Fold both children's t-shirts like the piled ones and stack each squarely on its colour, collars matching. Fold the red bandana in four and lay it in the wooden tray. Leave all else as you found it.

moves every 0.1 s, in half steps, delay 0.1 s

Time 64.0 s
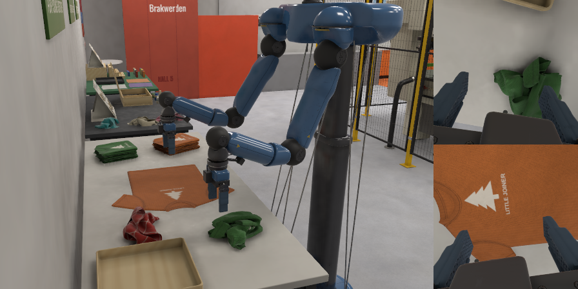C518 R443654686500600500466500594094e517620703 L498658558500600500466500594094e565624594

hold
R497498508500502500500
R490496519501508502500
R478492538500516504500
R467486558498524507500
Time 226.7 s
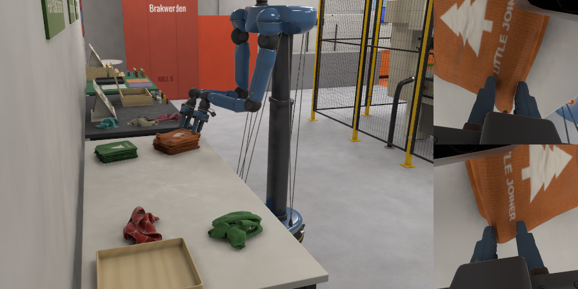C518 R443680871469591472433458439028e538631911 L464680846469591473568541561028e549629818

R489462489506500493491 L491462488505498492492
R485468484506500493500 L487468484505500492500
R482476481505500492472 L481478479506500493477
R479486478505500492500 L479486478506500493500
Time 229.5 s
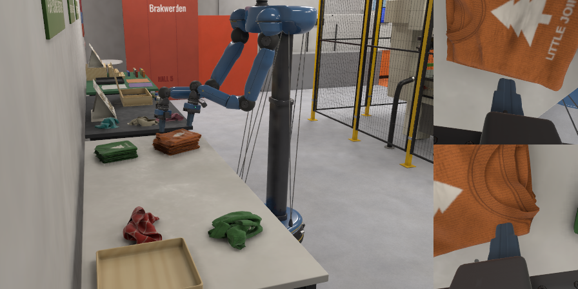C518 R412678841490599491426486434000e488615885 L455665831481597483572525564000e540627816

R479530480505500496500 L502492493
R485524484505500496500 L502492493
R490516491 L503492492
R493510494 L503492492501500497500
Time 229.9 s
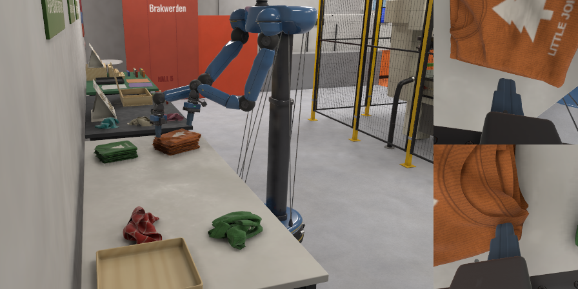C518 R408684836495600495426492433000e478605878 L456663829482597484572524565000e540627815

R494510496 L502492493
R493510494 L499492492
R493510494 L499494492
R496504495 L499494492
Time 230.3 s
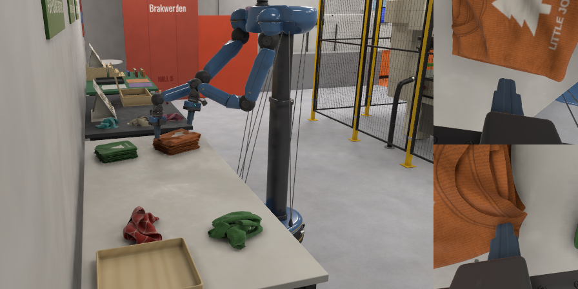C518 R407685835495600495426493433000e475600876 L456661828482597484573523565000e540627815

R497496499 L498494490
R501484502 L499494492501500497500
R501470504499500503500 L502492493
R504450509497500503500 L502492493
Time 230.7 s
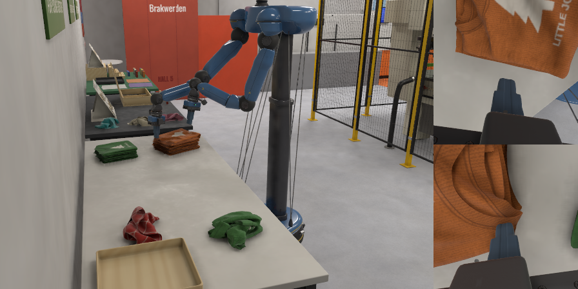C518 R406684835495600495426493433000e475601876 L456660826483597485573522565000e539627814

R508434516495500504500 L503492492
R515428522495500504500 L503490492502500499500
R520430531496500506500 L502490493
R526436539496500506500 L500492494
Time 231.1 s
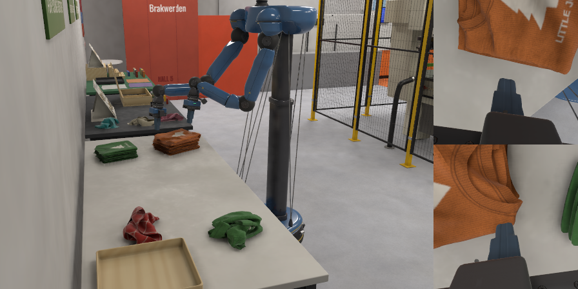C518 R407671838491599492426488434000e482610881 L457658824484598486573521565000e539627814

R528444545495500504500 L500494494
R525458537497500503500 L502496495
R519472527498500501500 L501496497
R510486515498500501500 L501498497
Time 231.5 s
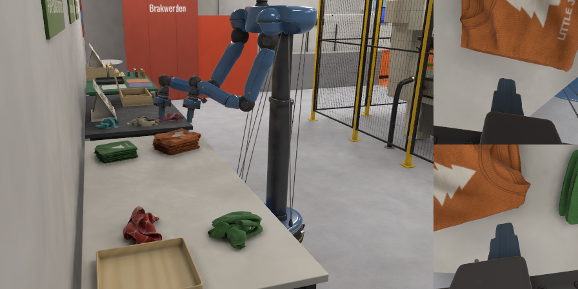C518 R413658846487598489427483434000e490617888 L457657823484598486573521565000e539627813

hold
hold
hold
hold
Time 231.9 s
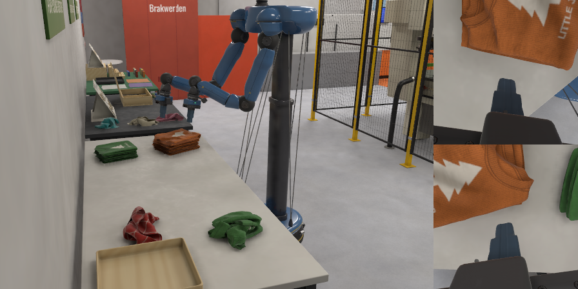C518 R414657848486598488427482434000e492618889 L457657823484598486573521565000e539627813

B500502500
B500507500
B501513500
B502518500
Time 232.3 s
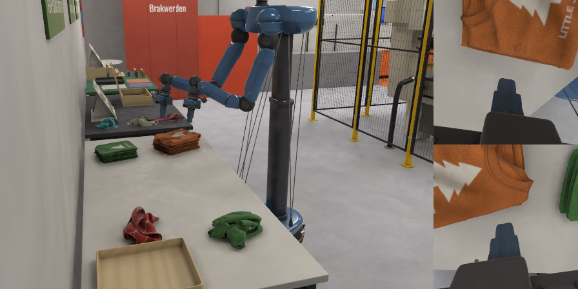C518 R414657848487598488427482434000e492618888 L457657822484598486573521565000e540627812

L500500494502500499500 B503523500
L500500496 B503529500
B504534500
B504538500
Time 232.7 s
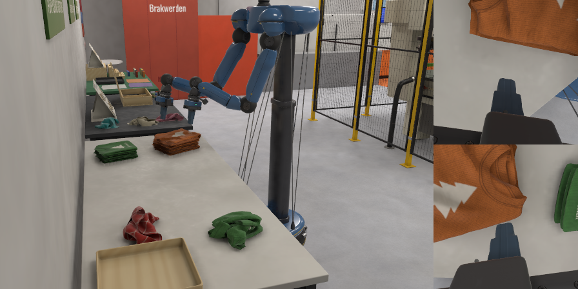C518 R416657837487598488427482434000e494618878 L459657812485598486573521565000e541627802

B505541500
B505546500
B506550500
B506554499
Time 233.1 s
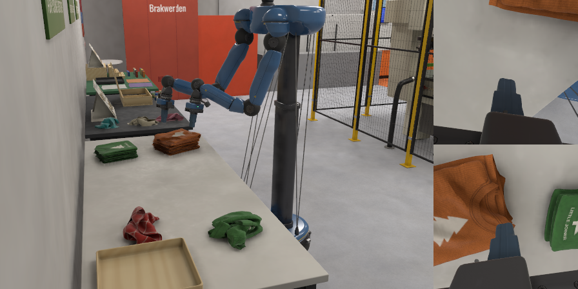C518 R420657820487598488427482434000e497618860 L462657794485598486573521565000e545627784

B507557500
B507561500
B507563500
B507565500
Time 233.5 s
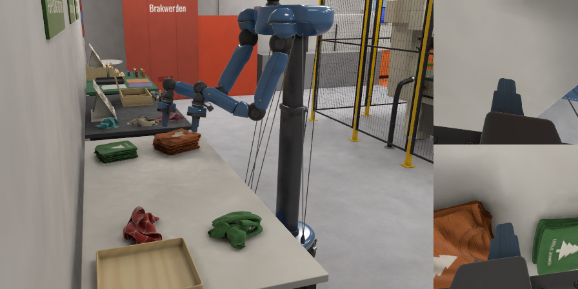C518 R424657795487598488427482434000e502618836 L467657769485598486573521565000e549627760

B508567500
B508569500
B508570500
B508570500
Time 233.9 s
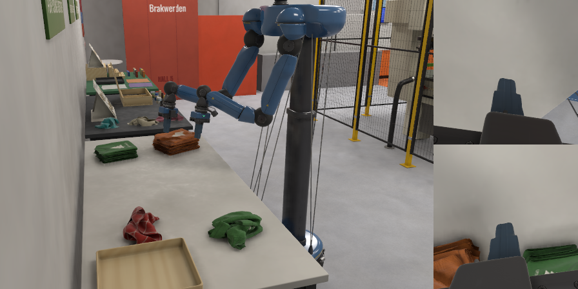C518 R430657766487598488427482434000e508618807 L473657740485598486573521565000e555627731

B508571500
B508571500
B508571500
B508570500
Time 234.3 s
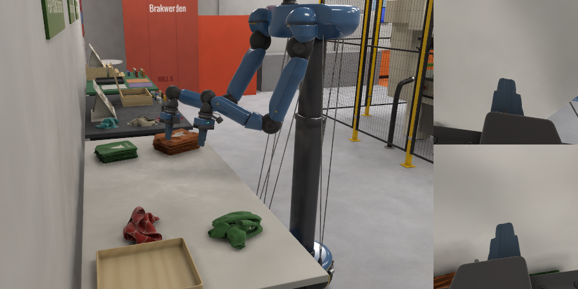C518 R436657735487598488427482434000e514618776 L479657709485598486573521565000e561627700

B508569500
B508567499
B507565500
B507562500
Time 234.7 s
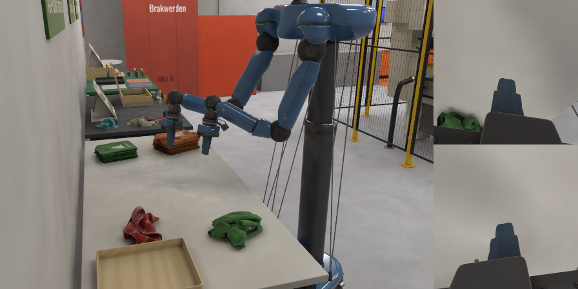C518 R442657705487598488427482434000e519618746 L484657679484598486573521565000e566627670

B507559500
B506557500
B506554500
B506550500
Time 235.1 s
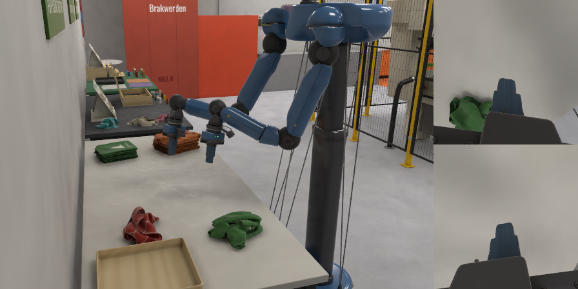C518 R447657678487598488427482434000e524618720 L489657653485598486573521565000e572627643

B505545500
B504541500
B504537500
B504533500
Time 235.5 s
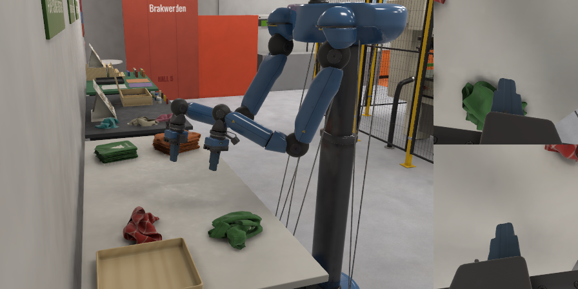C518 R451657658487598488427482434000e528618699 L493657632485598487573520565000e575627623

B503528500
B503522500
B502517500
B501512500
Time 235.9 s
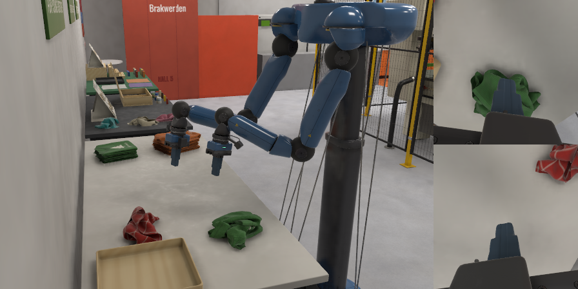C518 R453657646487598488427482434000e531618687 L496657620484598487573521565000e578627611

B501507500
hold
hold
hold
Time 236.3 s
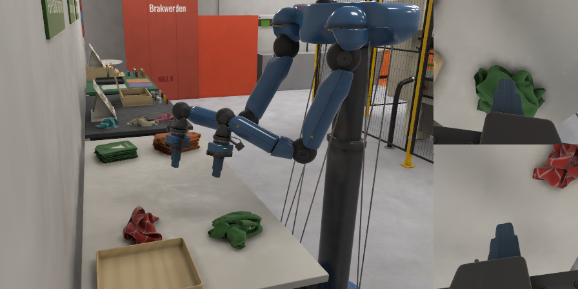C518 R454657642487598488427482434000e531618683 L496657617484598486573521565000e578627607

hold
hold
R504498509500504500510 L509500486500502500510
R507498525500508500500 L519500471500506500500
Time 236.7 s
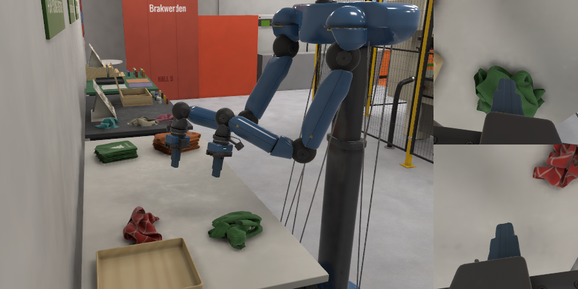C518 R453657643487598488427482434000e531618684 L496657617485598486573521565000e578627608

R512500547500512500500 L534502450501510497500
R516500564500518500516 L546504431501514497513
R520500574500520500500 L554504419501518497500
R519498576500522500510 L557504414501518497508
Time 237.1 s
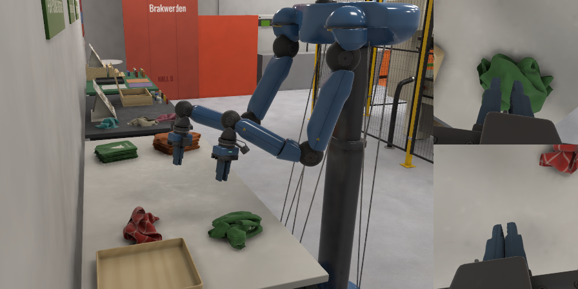C518 R456657652486598489421482442013e535621688 L503657607485598488578519560016e586629604

R519498578499522498500 L557504414501518497500
R519500578499522498508 L557504414501518497507
R519502578502522499500 L557504414500518496500
R519500578502522499506 L555504414500518496506
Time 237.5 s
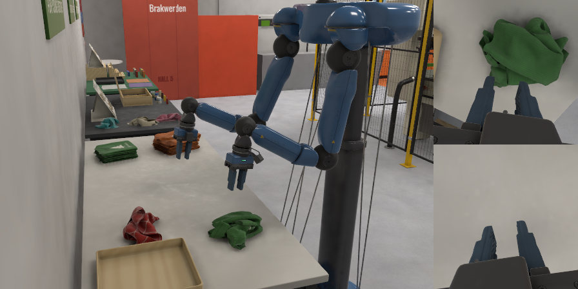C518 R460656669484598490412482456031e542625695 L515658588485599492586517548031e598631600

R518500575499522498500 L553504415501516497500
R518500568499520498503 L551504422501514497503
R514500553502514499500 L537502441499512498500
R509500533502510499500 L524502463499508498500
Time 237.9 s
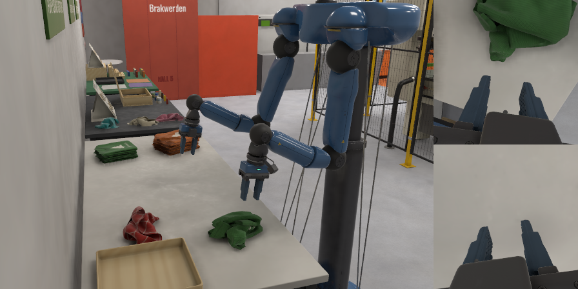C518 R464657685484598493406482471040e547627700 L527659570486599495592515537040e604631600

R504500516 L511502483
L502502495
hold
hold
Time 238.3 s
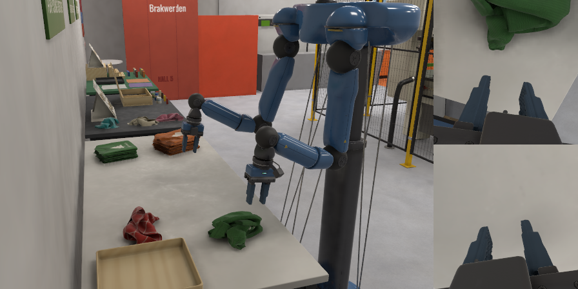C518 R465657690484599494405483475040e549628701 L530659565486599496593514534040e605631601

hold
hold
R499500498
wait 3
R500498500 L492506501499500498500
